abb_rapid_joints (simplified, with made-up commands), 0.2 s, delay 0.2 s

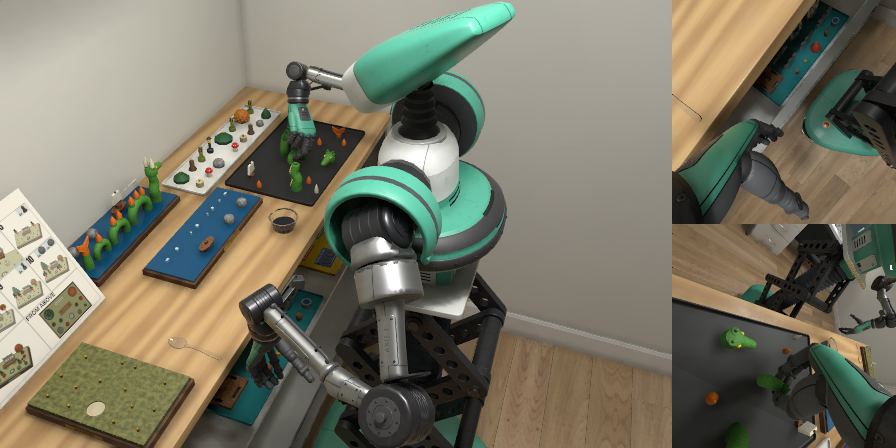R joints 42 58 -28 75 91 -105 -141, 461 -407 58, 34 11 -93, -75 63 -20, 12, tips 15 32 124, 23 59 125, 6 59 125, -10 41 57, -21 40 52. L joints -34 45 9 140 45 -95 13, 181 268 -28, -61 10 -78, -74 26 61, 96, tips 15 12 123, 21 -106 124, 4 -106 125, -13 -107 122, -28 -104 102. Torso joints 291. Base. Camera -190 1032 1035, 27 -74 -62, -94 -35 1
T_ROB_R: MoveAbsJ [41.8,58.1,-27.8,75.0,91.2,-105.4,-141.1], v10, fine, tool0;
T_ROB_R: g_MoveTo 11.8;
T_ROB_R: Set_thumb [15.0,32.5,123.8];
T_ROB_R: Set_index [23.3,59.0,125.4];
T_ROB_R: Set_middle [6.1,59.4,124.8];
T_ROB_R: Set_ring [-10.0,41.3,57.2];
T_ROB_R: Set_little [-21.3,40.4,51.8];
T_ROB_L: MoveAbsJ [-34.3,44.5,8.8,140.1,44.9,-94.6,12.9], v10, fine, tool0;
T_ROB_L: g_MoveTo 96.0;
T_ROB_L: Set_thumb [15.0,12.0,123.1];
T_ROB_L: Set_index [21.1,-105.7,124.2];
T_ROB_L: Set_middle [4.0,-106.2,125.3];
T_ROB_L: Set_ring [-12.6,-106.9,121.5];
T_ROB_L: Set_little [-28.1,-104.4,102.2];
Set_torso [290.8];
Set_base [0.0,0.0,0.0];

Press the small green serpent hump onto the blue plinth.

T_ROB_R: MoveAbsJ [38.1,58.6,-24.0,84.9,93.1,-95.1,-114.1], v200, fine, tool0;
T_ROB_R: g_MoveTo 0.3;
T_ROB_R: Set_thumb [17.0,52.6,116.7];
T_ROB_R: Set_index [21.6,48.5,121.6];
T_ROB_R: Set_middle [5.5,49.2,120.3];
T_ROB_R: Set_ring [-10.5,41.7,56.8];
T_ROB_R: Set_little [-21.2,41.2,51.1];
T_ROB_L: MoveAbsJ [-34.3,44.5,8.7,140.1,44.9,-94.6,12.9], v10, fine, tool0;
Set_base [0.0,0.2,0.0];
